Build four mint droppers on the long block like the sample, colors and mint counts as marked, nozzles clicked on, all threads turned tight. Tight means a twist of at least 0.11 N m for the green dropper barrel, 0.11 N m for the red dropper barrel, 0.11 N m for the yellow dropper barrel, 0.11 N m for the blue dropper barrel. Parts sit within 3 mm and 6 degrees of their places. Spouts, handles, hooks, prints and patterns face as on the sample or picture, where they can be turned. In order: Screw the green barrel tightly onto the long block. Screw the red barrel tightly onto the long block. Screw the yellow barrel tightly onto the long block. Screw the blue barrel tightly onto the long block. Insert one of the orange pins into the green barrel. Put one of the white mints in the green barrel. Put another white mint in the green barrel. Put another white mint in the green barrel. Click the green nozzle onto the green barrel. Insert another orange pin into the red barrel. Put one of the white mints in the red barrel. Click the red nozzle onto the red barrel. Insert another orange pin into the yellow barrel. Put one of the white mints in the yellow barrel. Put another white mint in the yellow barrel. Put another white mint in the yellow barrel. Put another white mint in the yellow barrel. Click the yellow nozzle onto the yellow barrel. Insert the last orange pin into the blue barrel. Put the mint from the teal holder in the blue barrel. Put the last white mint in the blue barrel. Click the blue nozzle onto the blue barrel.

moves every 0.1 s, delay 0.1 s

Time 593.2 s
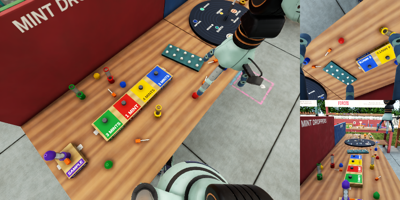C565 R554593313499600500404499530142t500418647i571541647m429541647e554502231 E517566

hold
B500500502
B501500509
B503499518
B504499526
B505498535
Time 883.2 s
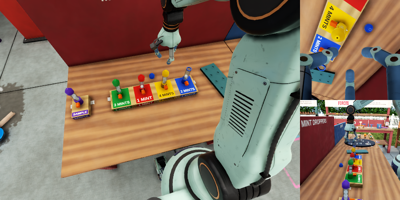C562 R516618372500600503477498597049t500467647i528516647m472516646e539515293 E486562

R469554524499500500500
R475558519
R484553512500500501500
R492544506500500501500
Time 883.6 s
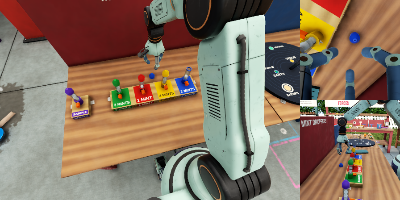C562 R504641382501600500477500597049t500467647i528516647m472516646e530529311 E486562

R497527503
R499515501
R500509500
R500508500500500500500
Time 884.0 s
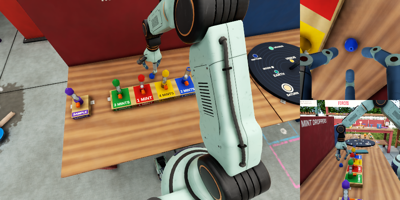C562 R502651383500600500477500597049t500467647i528516647m472516646e527537317 E486562

hold
hold
hold
R499508500
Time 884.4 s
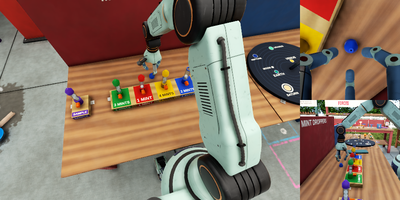C562 R502653383500600500477500597049t500467647i528516647m472516646e526538318 E486562

R498516501
R498525501
R499528501
R500523500
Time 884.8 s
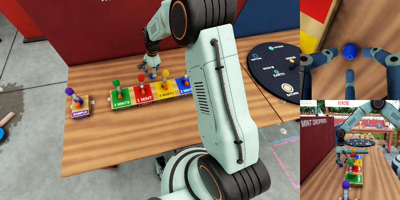C562 R502661383501600500477500597049t500467647i528516647m472516646e525541321 E486562

R500515500t500506500i494497500m505497500
R500507500t500512500i489494500m510494500
Rt500512500i489494500m510494500
Rt500503499i496497498m504498499
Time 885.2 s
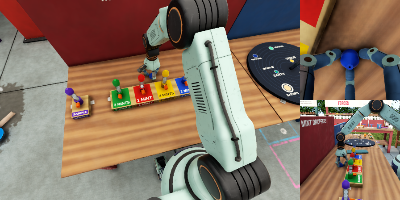C562 R502667383500600500477500597033t500476647i521513647m478513647e524545323 E486562

R500500500t500513494i483490491m516491492
Rt500524486i470482479m529483480
Rt500531481i464479471m536479471
Rt500530482m536480472
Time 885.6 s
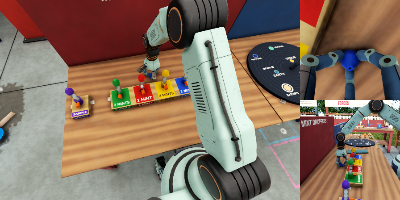C562 R502667383500600500477500597027t500479645i518511646m481511645e524545323 E486562

Ri465479472
R500498500
R500489500
R501476499
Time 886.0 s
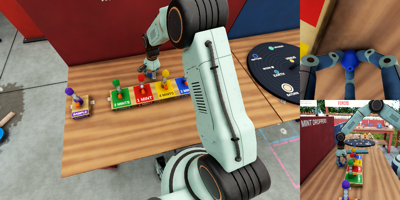C562 R502666383500600500477500597026t500480645i518511645m481511645e524545323 E486562

R506458498
R512443497
R520438494
R528442491499500500500
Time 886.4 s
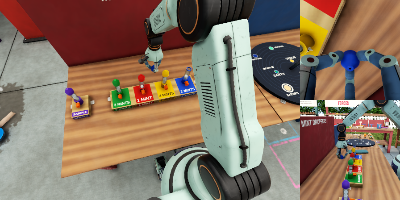C562 R505646382500600501477499597026t500480645i518511645m481511645e528535316 E486562

R539449488
R548456485
R555467483
R558479482499500500500
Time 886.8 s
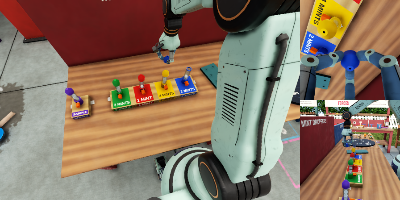C562 R523624377500600500477499597026t500480645i518511645m481511645e538521303 E486562

R559495482
R554509483
R537517488
R517518495
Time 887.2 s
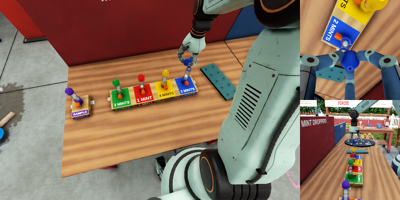C562 R547624369499600500477500597026t500480645i518511645m481511645e547515295 E486562

R505512499
R501504500
hold
hold
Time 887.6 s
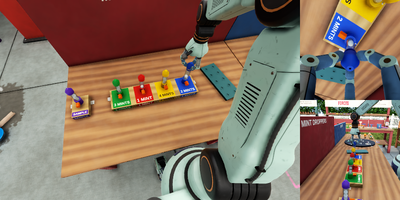C562 R550628368500600500477500597026t500480645i518511645m481511645e548516297 E486562

R499505500
R499510501
R500511500
R500509500
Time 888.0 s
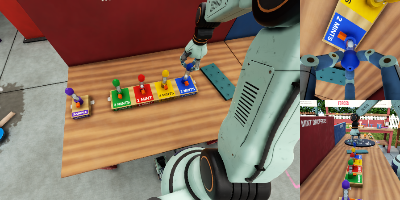C562 R550631368500600500477500597026t500480645i518511645m481511645e548517298 E486562

hold
R500502500
hold
hold
R500504500
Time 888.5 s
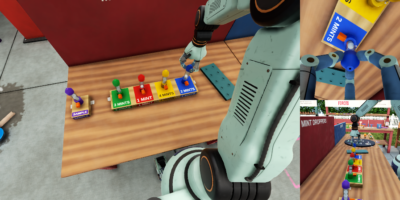C562 R550632368500600500477500597026t500480645i518511645m481511645e548517299 E486562

R500507500
R500509500
R500511500
hold
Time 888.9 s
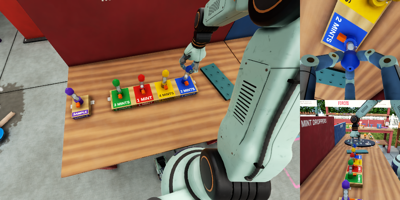C562 R550634368500600500477500597026t500480645i518511645m481511645e548518300 E486562

R500507500i466478473m536481474
hold
Ri465479472m535480474
R500506500
R500503500
R500499500
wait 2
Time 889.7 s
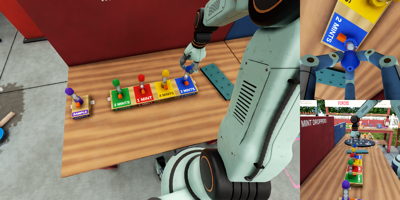C562 R550634368500600500477500597026t500480645i518511645m481511645e548518300 E486562

Rt500522488i472483481m528484482
Rt500508497i489494496m511494496
R500501500t500499500i501500500m499500500
R500501500t500497500i502501500m498501500
Rt500496500i504502500m497502500
R500499500t500498500i502501500m499501500
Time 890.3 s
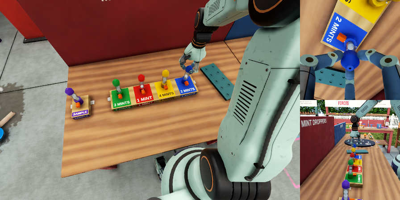C562 R550634368500600500477500597031t500477645i520512646m479512646e548518300 E486562

R500490500t500492500i508504500m493504500
R500478499t500483501i515508501m486508501
R503466489m487508501
R505460477i509505500
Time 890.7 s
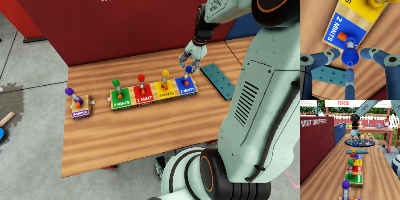C562 R550629368500600500477500597049t500467646i528517646m472516646e548516297 E486562

R508464466t500496500
R509475462m498501500
R507485470
R504493482
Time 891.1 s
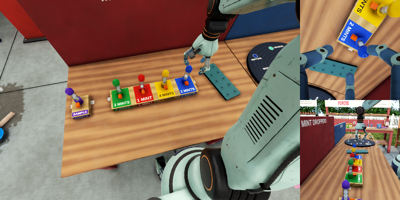C562 R553614355500600500477499597069t500457646i536521647m464521647e549508280 E486562

R502498492
hold
hold
hold
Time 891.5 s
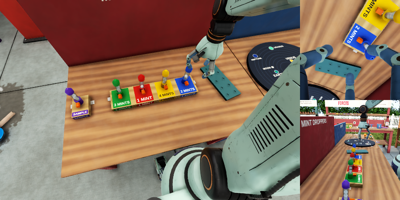C562 R554613350500600500477500597069t500457646i537521646m463521647e548506275 E486562

hold
hold
hold
hold
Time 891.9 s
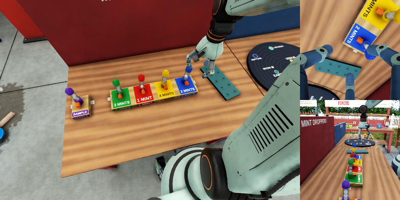C562 R554613350500600500477500597069t500457646i537522646m463521647e549506275 E486562

hold
hold
hold
hold
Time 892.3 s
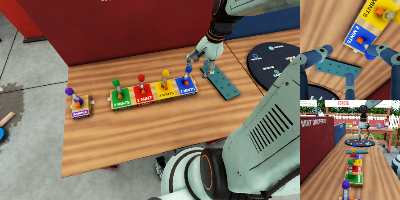C562 R554613350500600500477500597069t500457646i537522646m463521647e548506275 E486562

done
